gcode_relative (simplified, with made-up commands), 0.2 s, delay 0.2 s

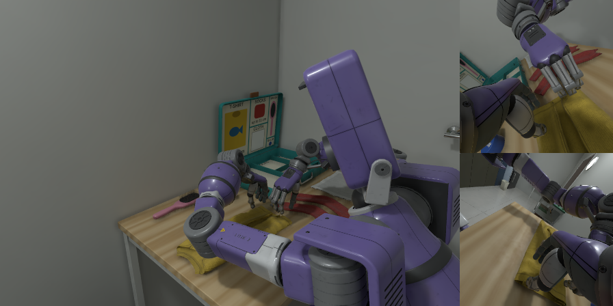R 455 -144 64, 0 9 -100, 6 99 9, 39, tips 15 20 124, 21 74 125, 4 74 125, -12 74 122. L 555 -108 63, 0 -5 -100, -3 100 -5, 39, tips 15 -20 125, 21 -74 126, 4 -74 126, -13 -75 122. Base. Camera -86 592 581, 71 -63 -33, -67 -74 -2

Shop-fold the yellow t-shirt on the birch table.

T1 G91 G1 X-0.7 Y1.6 Z-6.6 A0.1 B0.0 C0.6 S39.1
T2 G91 G1 X-0.5 Y-4.7 Z-5.4 A0.1 B0.1 C-0.4 S38.9
